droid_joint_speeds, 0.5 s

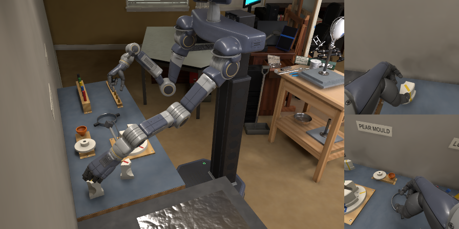R joints 2 25 11 114 25 -98 12, 499 -159 188, 8 48 -87, 100 -5 6, 15, tips 15 26 124, 15 68 125, 6 43 74, -10 40 66, -22 39 59. L joints 8 54 33 52 5 -62 -1, 716 361 113, 28 -43 -86, -87 -48 -4, 30, tips 15 -16 124, 15 -77 125, 6 -44 74, -10 -40 66, -22 -39 60. Torso joints 577. Base. Camera 734 1225 885, -31 -79 -53, -93 37 -1

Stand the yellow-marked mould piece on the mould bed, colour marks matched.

[0.00, 0.00, 0.00, 0.00, 0.00, 0.00, 0.00, 0.84, 0.000, 0.000, 0.000, 0.000, 0.000, 0.000, 0.000, 0.000, 0.000, 0.000, 0.000, 0.000, 0.000, 0.000, 0.000, 0.01, -0.04, 0.01, -0.06, 0.03, 0.08, -0.04, 0.69, 0.000, 0.000, 0.000, 0.000, 0.000, 0.000, 0.000, 0.000, 0.000, 0.000, 0.000, 0.000, 0.000, 0.000, 0.000, 0.000, 0.000, 0.000, 0.000]
